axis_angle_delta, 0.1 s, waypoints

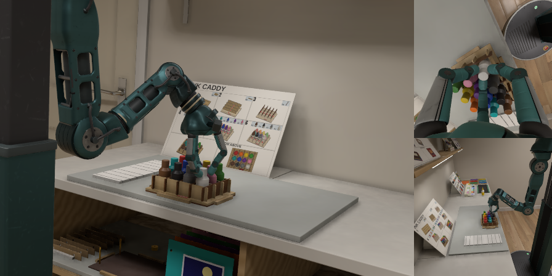R 376 -155 94, 5 -13 -99, -47 87 -14, 20, tips 0 -17 151, 16 9 151, -17 10 151. Base. Camera -732 -836 405, 84 51 -17, 53 -84 7

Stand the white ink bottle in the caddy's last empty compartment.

position: -0.6 -2.8 4.0; gripper: 4.5; thumb: 0.0 -1.7 0.2; index: 1.3 0.7 0.2; middle: -1.2 0.7 0.1
base: 0.0 0.0 0.0
